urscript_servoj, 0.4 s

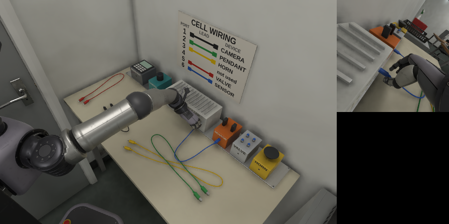R joints 108 37 22 62 92 65 -31, 558 -467 65, 29 -17 -94, -49 -87 0, 12, tips 12 22 104, 13 56 105, 5 37 62, -8 34 55. Torso joints 770. Base. Camera -157 -594 905, 65 24 -72, 34 -94 -1
servoj([1.8800, 0.6449, 0.3793, 1.0742, 1.6114, 1.1360, -0.5346])
rq_move(217)
set_thumb([0.012, 0.022, 0.104])
set_index([0.013, 0.056, 0.105])
set_middle([0.005, 0.037, 0.062])
set_ring([-0.008, 0.034, 0.055])
set_torso([0.770])
set_base([0.000, 0.000, 0.0000])

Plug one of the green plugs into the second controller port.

servoj([2.1642, 0.7534, 0.2704, 1.4200, 1.5998, 1.3201, -0.2335])
rq_move(216)
set_base([0.000, 0.000, 0.0001])
